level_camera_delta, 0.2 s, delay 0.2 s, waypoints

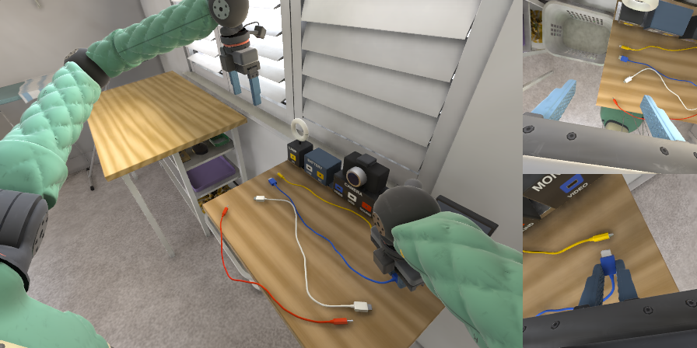R 217 518 266, 19 98 6, 29 0 -96, 18. L -73 276 675, 3 100 2, 56 0 -83, 93. Camera 575, -7 64 77, 99 12 0

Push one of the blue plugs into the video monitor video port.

R554500519500472500482 L519532483504466496489
